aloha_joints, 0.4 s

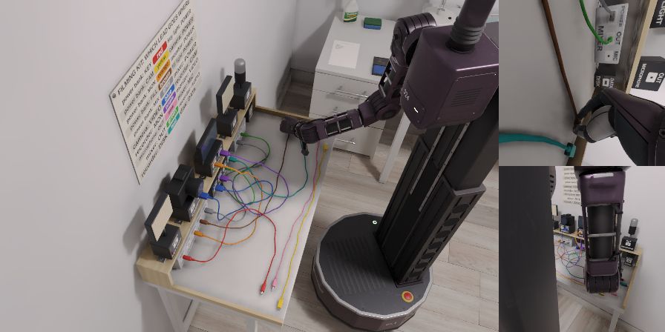R joints -6 7 1 79 -53 -66 34, 326 -371 792, -38 -63 -68, 86 -51 -1, 0, tips 11 32 104, 15 50 105, 5 37 60, -8 34 53, -17 33 48. Torso joints 824. Base. Camera 717 762 2048, -12 -61 -78, -98 20 0
[-0.111, 0.130, 0.019, 1.379, -0.922, -1.156, 0.596, 0.00, 0.011, 0.032, 0.104, 0.015, 0.050, 0.105, 0.005, 0.037, 0.060, -0.008, 0.034, 0.053, -0.017, 0.033, 0.048, 0.824, 0.000, 0.000, 0.000]

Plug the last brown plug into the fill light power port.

[-0.113, 0.131, 0.019, 1.376, -0.917, -1.153, 0.595, 0.01, 0.016, 0.051, 0.096, 0.016, 0.033, 0.098, 0.005, 0.037, 0.057, -0.008, 0.034, 0.051, -0.015, 0.031, 0.047, 0.824, 0.000, 0.000, 0.000]
